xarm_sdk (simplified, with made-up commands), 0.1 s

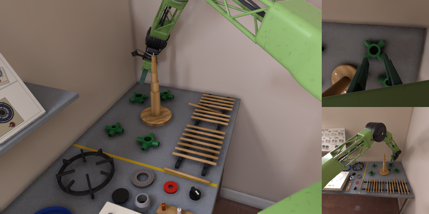R 1106 74 108, 17 30 -94, 88 -48 0, 36. Base. Camera 24 465 688, 76 -35 -54, -43 -90 -3
arm.set_servo_cartesian([1106.3, 73.8, 108.4, 179.8, -20.2, 61.6])
arm.set_gripper_position(295)
base.move(0.0, 0.0, 0.0)

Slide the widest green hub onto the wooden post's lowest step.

arm.set_servo_cartesian([1107.4, 46.2, 92.4, 179.9, -20.2, 77.3])
base.move(0.1, -0.2, 0.0)
